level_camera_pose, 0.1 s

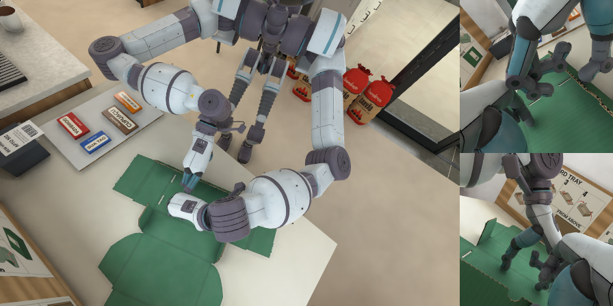R -7 672 275, -11 95 -29, -34 -31 -89, 21, tips 24 30 134, 25 89 135, 8 54 93. L -21 717 183, 0 100 -1, 93 0 -36, 48, tips 22 -12 153, 20 -106 154, 9 -54 91. Base. Camera 740, 14 85 50, 99 -16 0
R498668319489595471466469411021t500500500i500500500m500500500 L495679296500600499593500464048t500500500i500500500m500500500 B500500500

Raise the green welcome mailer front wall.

R497664325491597478465476409039t499482513i497509511 L495684295503600498593496464052t500503500i502499500
